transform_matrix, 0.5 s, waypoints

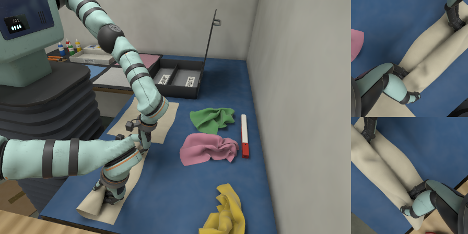R 373 -250 32, -85 -1 -53, 53 1 -85, 16, tips 13 25 105, 17 54 106, 3 54 106. L 376 -72 35, -84 -2 -54, -54 -1 84, 30, tips 12 -18 104, 18 -61 106, 3 -61 105. Base. Camera 662 -528 527, -21 79 -58, 97 25 0
right matrix: -0.017 0.530 -0.848 0.373 1.000 0.012 -0.013 -0.250 0.003 -0.848 -0.530 0.032; gripper: 0.016; thumb: 0.013 0.025 0.105; index: 0.017 0.054 0.106; middle: 0.003 0.054 0.106
left matrix: 0.022 -0.541 -0.841 0.376 -1.000 -0.012 -0.018 -0.072 -0.001 0.841 -0.541 0.035; gripper: 0.030; thumb: 0.012 -0.018 0.104; index: 0.018 -0.061 0.106; middle: 0.003 -0.061 0.105
base: 0.000 0.000 0.000

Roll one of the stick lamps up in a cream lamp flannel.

right matrix: -0.017 0.540 -0.842 0.373 1.000 0.008 -0.016 -0.249 -0.002 -0.842 -0.540 0.033; gripper: 0.002; thumb: 0.014 0.041 0.100; index: 0.017 0.043 0.102; middle: 0.004 0.049 0.104
left matrix: 0.020 -0.672 -0.740 0.378 -1.000 -0.015 -0.014 -0.071 -0.001 0.741 -0.672 0.037; gripper: 0.040; thumb: 0.012 -0.013 0.104; index: 0.018 -0.065 0.106; middle: 0.003 -0.066 0.105
